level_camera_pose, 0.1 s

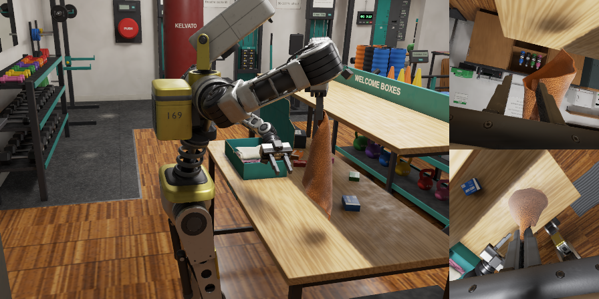R 303 328 1281, 9 100 1, -28 4 -96, 3. L 220 561 1394, 21 42 -88, 97 0 23, 38. Base. Camera 750, 1 33 94, 100 -2 0
R576582570509600501472504404003 L555640598521542412597500523038 B500500500

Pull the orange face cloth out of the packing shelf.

R576582570509600501472504404000 L555640599521542412597500523038
